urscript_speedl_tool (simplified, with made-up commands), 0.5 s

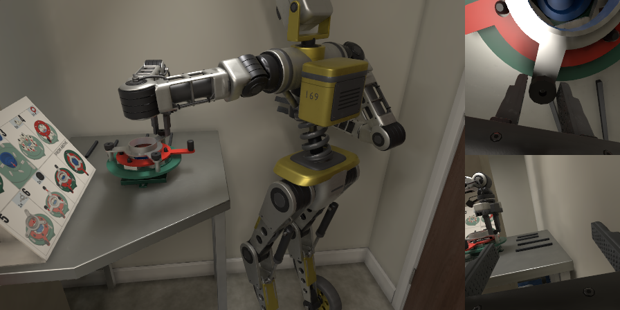R 185 376 1233, -97 -24 3, 5 -5 100, 110. L -246 402 1011, 0 100 0, -92 0 40, 36. Base. Camera 514, 0 44 90, 100 1 0

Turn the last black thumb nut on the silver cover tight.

right: speedl(in_tool([0.000, 0.000, 0.000, 0.00, 0.00, 0.00]), a=5)
right: rq_move(0)
left: speedl(in_tool([0.000, 0.000, 0.000, 0.00, 0.00, -0.06]), a=5)
left: rq_move(172)
set_base([0.000, 0.000, 0.000])
